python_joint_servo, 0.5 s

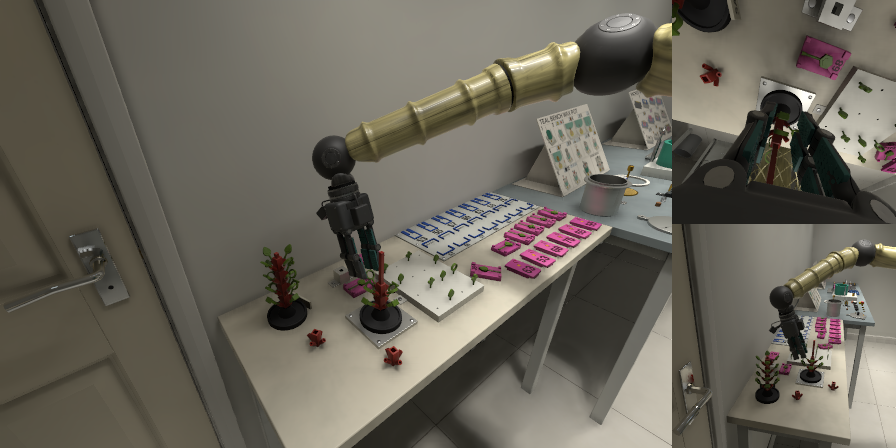R joints 99 4 61 62 -51 -84 50, 819 108 117, -35 1 -94, -4 -100 1, 30. Torso joints 665. Camera 400 473 506, 72 -52 -46, -61 -79 -7
arm.servo_j([1.735, 0.076, 1.069, 1.080, -0.894, -1.463, 0.876])
arm.gripper.move(0.030)
torso.move(0.665)

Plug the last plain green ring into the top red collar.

arm.servo_j([1.876, 0.231, 1.029, 1.314, -0.995, -1.332, 0.927])
